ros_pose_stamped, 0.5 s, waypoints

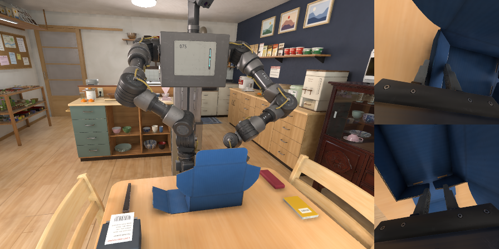R 462 -81 789, 14 1 -99, 99 4 14, 30. L 453 135 761, 41 -5 -91, 4 -100 8, 34. Base. Camera 1139 -186 1290, -94 14 -31, 14 99 2
right_pose: {position: {x: 0.4623, y: -0.0811, z: 0.7891}, orientation: {x: 0.689, y: 0.721, z: 0.054, w: 0.048}}
right_gripper: {position: 0.0302}
left_pose: {position: {x: 0.4526, y: 0.1351, z: 0.7610}, orientation: {x: 0.977, y: 0.027, z: 0.207, w: 0.033}}
left_gripper: {position: 0.0341}
base: {forward: 0.0000, left: 0.0000, turn_left: 0.000}

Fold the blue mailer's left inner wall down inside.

right_pose: {position: {x: 0.4623, y: -0.0821, z: 0.7810}, orientation: {x: 0.689, y: 0.721, z: 0.048, w: 0.045}}
right_gripper: {position: 0.0316}
left_pose: {position: {x: 0.4654, y: 0.1471, z: 0.7404}, orientation: {x: 0.965, y: 0.019, z: 0.260, w: -0.006}}
left_gripper: {position: 0.0121}
